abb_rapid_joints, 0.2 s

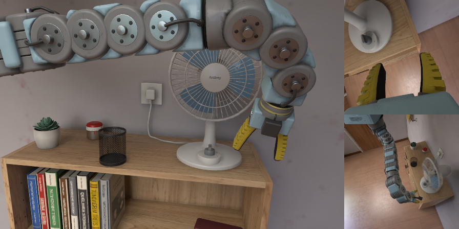R joints 41 33 14 -1 23 -34 -82, 578 -543 1054, 37 27 -89, 32 -93 -15, 74. Torso joints 513. Base. Camera -16 -677 1276, 82 53 -24, 55 -84 3
MoveAbsJ [40.9,33.0,13.8,-0.7,22.8,-33.9,-81.6], vmax, fine, tool0;
g_MoveTo 73.7;
Set_torso [513.4];
Set_base [0.0,0.0,0.0];

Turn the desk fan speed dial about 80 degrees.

MoveAbsJ [46.8,31.7,10.0,0.0,31.7,-35.1,-89.0], vmax, fine, tool0;
g_MoveTo 73.2;
